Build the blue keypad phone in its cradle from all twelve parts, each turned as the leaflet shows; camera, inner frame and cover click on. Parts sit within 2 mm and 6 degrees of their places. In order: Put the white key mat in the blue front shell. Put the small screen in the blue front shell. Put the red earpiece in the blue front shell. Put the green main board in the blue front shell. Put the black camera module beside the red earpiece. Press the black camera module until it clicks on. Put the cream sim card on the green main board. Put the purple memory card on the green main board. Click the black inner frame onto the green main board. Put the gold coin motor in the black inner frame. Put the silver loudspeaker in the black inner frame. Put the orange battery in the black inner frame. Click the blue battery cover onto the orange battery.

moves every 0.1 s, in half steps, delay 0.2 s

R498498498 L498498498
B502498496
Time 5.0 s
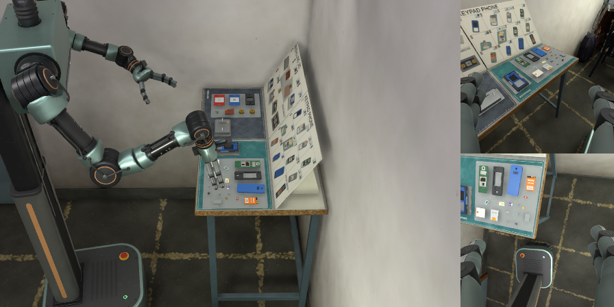C541 R488787567517596524520521404126t500425646i512574647m488574647e405761540 L429798697569538439431511429126t500575645i512426647m488426647e317741723

B509494485
B518488471
B526482457
B533476444
B538472434
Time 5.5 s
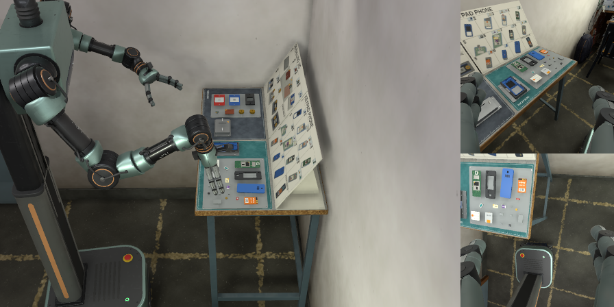C541 R492787549519596522511520403126t500425646i512574647m488574647e408761531 L445798684563538432424511436126t500575645i512426647m488426647e334741720

B542468427
B542468426
B543467424
B542469427
B537472436
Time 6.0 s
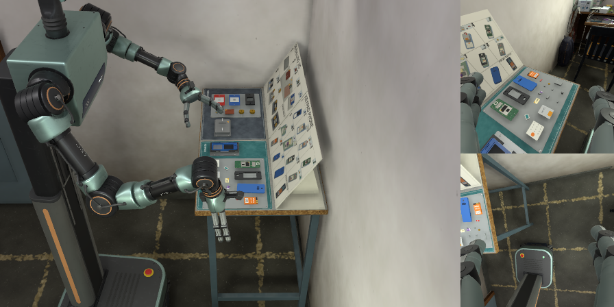C541 R497788500524596517487521403126t500425646i512574647m488574647e410761502 L484798643545538419411511456126t500575645i512426647m488426647e387741704

B532476443
B525482456
B518488469
B509494484
hold
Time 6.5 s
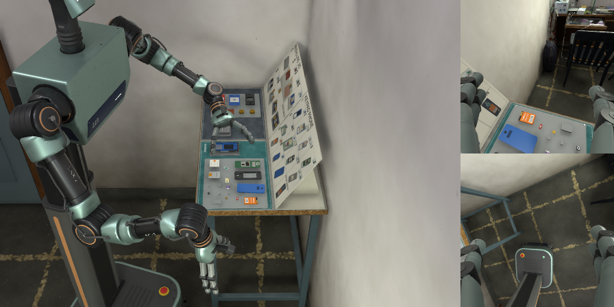C541 R491788462526596513469521407126t500425646i512574647m488574647e406762481 L506798605529538412404511473126t500575645i512426647m488426647e422740684

hold
L497498508
hold
hold
hold
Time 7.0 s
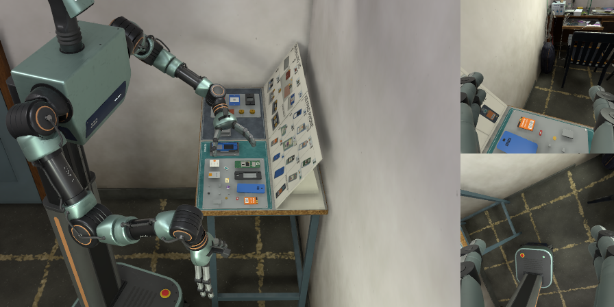C541 R490787463527596512469520407126t500425646i512574647m488574647e406761481 L505798605529538412404511474126t500575645i512426647m488426647e423741683

hold
hold
hold
hold
L492502507506486509500
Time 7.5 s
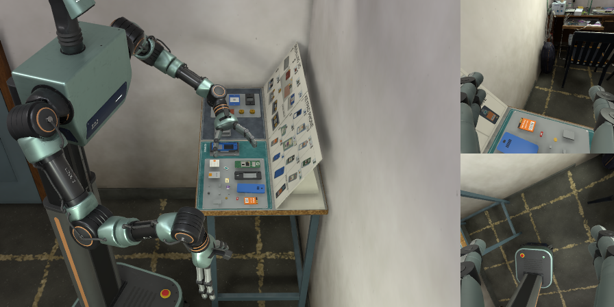C541 R491787462527596512469521407126t500425646i512574647m488574647e406761481 L506798605529538412404511474126t500575645i512426647m488426647e423741683

L488504513510474515500
L485504517511470517500
L486504514510474513500
L486506514509474512500
L488506513509476512500
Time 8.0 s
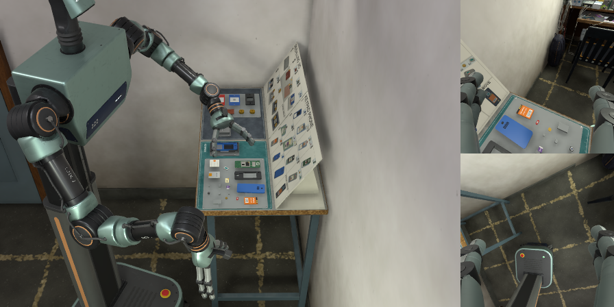C541 R491787462527596512469521407126t500425646i512574647m488574647e406761481 L504800608540548422410503456126t500575645i512426647m488426647e422732689

L489506515507476512500
L490504513506478510500
L489504511506480509500
L492502507504484505500
L495500504501490504500
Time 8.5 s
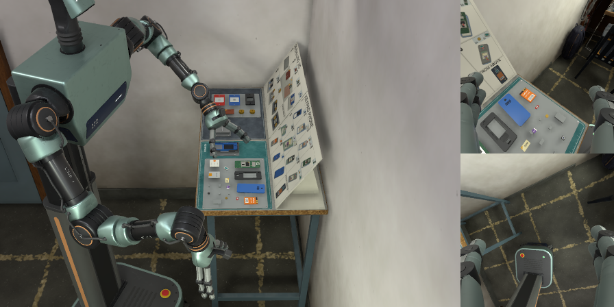C541 R491787462527596512469521407126t500425646i512574647m488574647e406761481 L502802612550557435422498438126t500575645i512426647m488426647e422725693

L495500504501494502500
L496500501500496500500
L498498501
hold
hold
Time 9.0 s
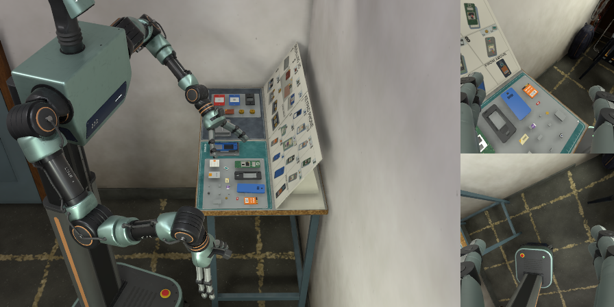C541 R491787462527596512469521407126t500425646i512574647m488574647e406761481 L502803612553558438425498434126t500575645i512426647m488426647e421725693

hold
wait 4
L495496498
hold
hold
hold
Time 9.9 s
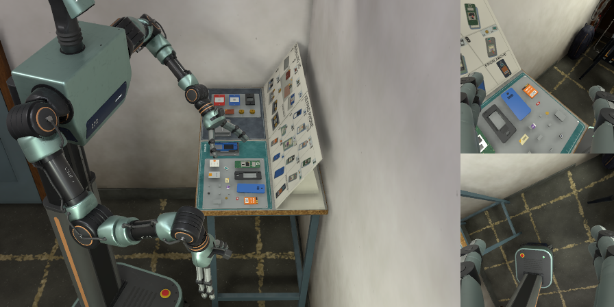C541 R491787462527596512469521407126t500425646i512574647m488574647e406761481 L501802612552558438424498435126t500575645i512426647m488426647e421725693

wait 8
Lt500499500i500501500m500501500
L495500504503502501500t500491500i500509500m500509500
L494504507507502502500t500488500i500512500m500512500
L493508509509502501500t500489500i500511500m500511500
L492512512512504502500t500492500i500511500m500511500
L491514514513506501500t500493500i500511500m500511500
L490518517516508502500t500494500i500511500m500511500
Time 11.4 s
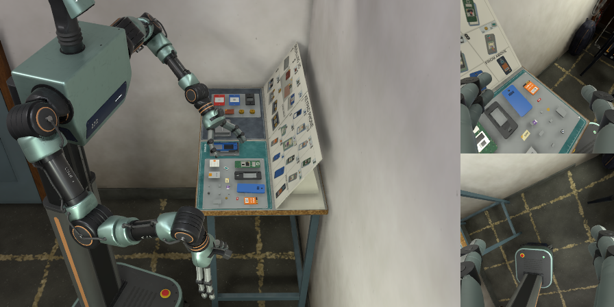C541 R491787462527596512469521407126t500425646i512574647m488574647e406761481 L501805614550562440423501436105t500562646i512440647m488440647e422723694

L489522522519508503500t500494500i500511500m500511500
L487528527524510506500t500494500i500511497m500511497
L485536532528514506500t500493499i500511492m500511492
L482542535531518507500t500492500i500512487m500512487
L481544538533518508500t500491497i500512487m500512487
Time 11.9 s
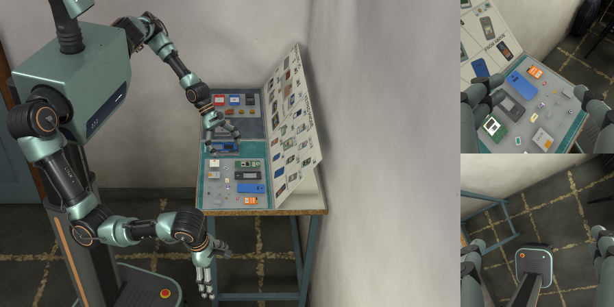C541 R491787462527596512469521407126t500425646i512574647m488574647e406761481 L498811620544573448418508443080t500553646i512456645m488456645e423723693

L479548540534520510500t500491494i500504493m500504493
L480552542535522512500t500491491i500503496m500503496
L479552540533522513500t500489487i500503498m500503498
L481550540531522513500t500489492i500499500m500499500
L481552540531522513500t500492499i500504498m500504498
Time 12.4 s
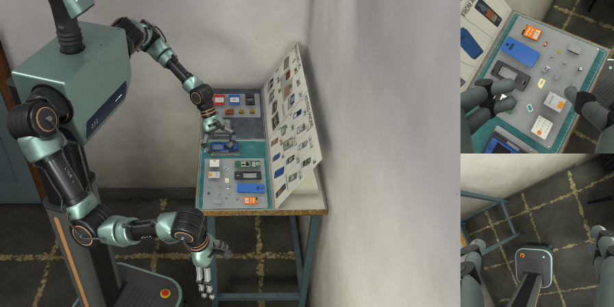C541 R491787462527596512469521407126t500425646i512574647m488574647e406761481 L493826632527590467408515465051t500537636i512469631m488469631e419733689

L481552538529522512500t500504502i500502499m500502499
L482552535527522513500t500501497
L483550533525520514500t500500495
L485544527520516513500t500496496
L489536522515514511500t500494498i500506498m500506498
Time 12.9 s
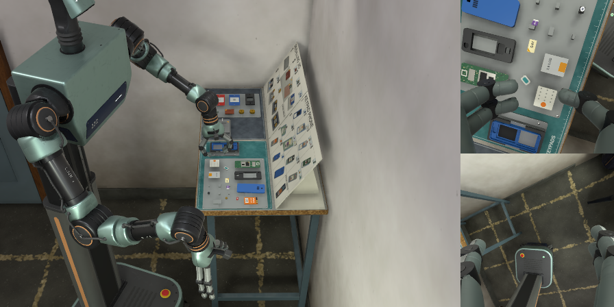C541 R491787462527596512469521407126t500425646i512574647m488574647e406761481 L489839642512598485402510486044t500533632i512471630m488471630e416748678

L490532519512512508500t500499500i500500501m500500501
L491528516511508506500i500499501m500499501
L492524512509506505500
L495520509506506504500
L496516506505504502500
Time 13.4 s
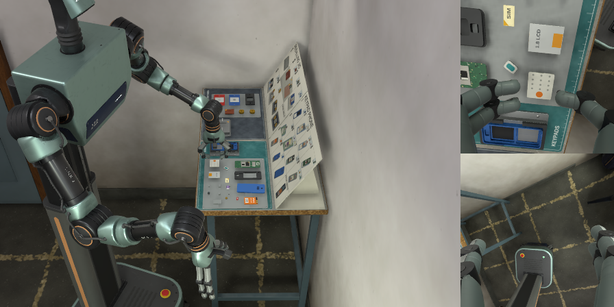C541 R491787462527596512469521407126t500425646i512574647m488574647e406761481 L486849647502600497400502497040t500530630i512472631m488472631e417755670

L495514504505502502500
L497512503503502501500
L497512503
L498508501
L498504501
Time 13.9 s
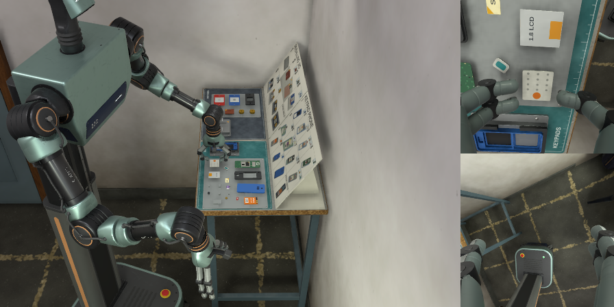C541 R491787462527596512469521407126t500425646i512574647m488574647e406761481 L485854649500600500400500501041t500530630i512472631m488472631e417757667

hold
hold
hold
L497500499
L497502497
L497506497
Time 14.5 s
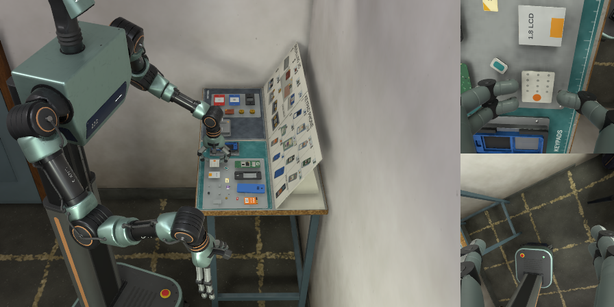C541 R491787462527596512469521407126t500425646i512574647m488574647e406761481 L485855649500600500400500501041t500530630i512472631m488472631e417758666

L499508498
L500510500
L498508501
hold
L498500501
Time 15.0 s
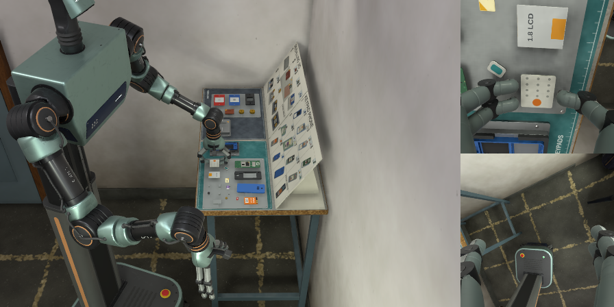C541 R491787462527596512469521407126t500425646i512574647m488574647e406761481 L485857648500600500400500500041t500530630i512472631m488472631e418759664

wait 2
Lt500495500i500504500m500504500
Lt500494500i500505500m500505500
Li500505500m500505500
Lt500497500i500505500m500505500
Lt500501499i500501499m500501499
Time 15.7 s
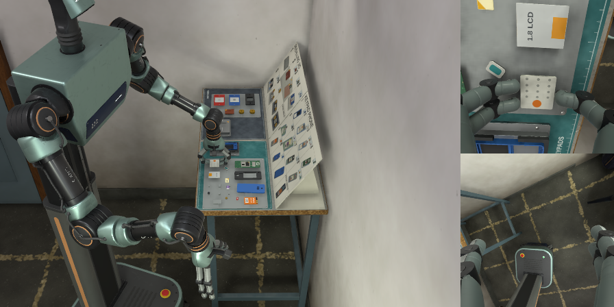C541 R491787462527596512469521407126t500425646i512574647m488574647e406761481 L485857649500600500400500500034t500526630i512475631m488475631e418759664

Lt500500499i500501499m500501499
hold
Lt500498499i500502500m500502500
L497498499
hold
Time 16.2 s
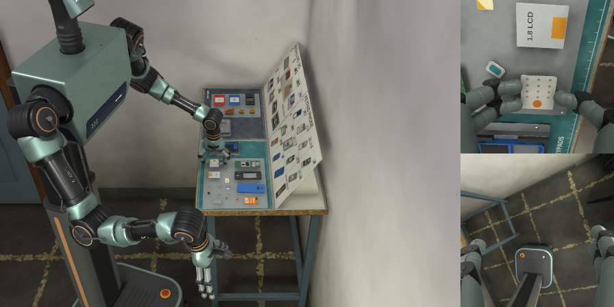C541 R491787462527596512469521407126t500425646i512574647m488574647e406761481 L485858649500600500400500500033t500527630i512476630m488476630e418759664

hold
L497490499
L498480501500502500500
L500472506500510500500
L501470513500520500500
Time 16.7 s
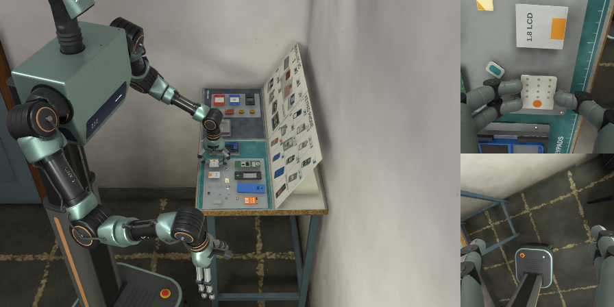C541 R491787462527596512469521407126t500425646i512574647m488574647e406761481 L485856648500600500400500501033t500527630i512476631m488476631e417758665

L500470522500536500500
L501474530500552500500
L504480537500566500500
L504486542498574501500
L504490548498580501500
